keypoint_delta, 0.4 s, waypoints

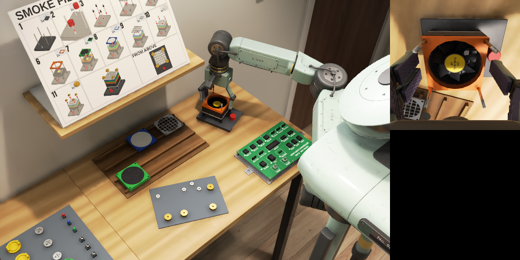R 88 1088 1213, 0 100 0, 87 0 -50, 97. Base. Camera 1164, 0 71 70, 100 -1 0

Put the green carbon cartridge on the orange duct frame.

R500448496502499498495500505
